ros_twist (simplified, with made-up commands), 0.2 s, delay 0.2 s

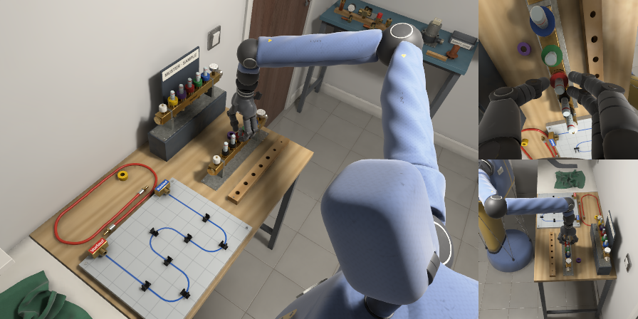R 772 -443 142, -2 2 -100, -100 6 2, 32, tips 0 -27 175, 15 27 177, -15 28 177. Camera 84 301 1118, 45 -49 -75, -67 -74 9

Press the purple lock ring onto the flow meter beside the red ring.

twist: {linear: {x: 0.062, y: -0.033, z: 0.109}, angular: {x: -0.01, y: -0.01, z: 0.64}}
gripper: {position: 0.045}
thumb: {thumb_x: 0.000, thumb_y: 0.000, thumb_z: 0.000}
index: {index_x: 0.000, index_y: 0.000, index_z: 0.000}
middle: {middle_x: 0.000, middle_y: 0.000, middle_z: 0.000}
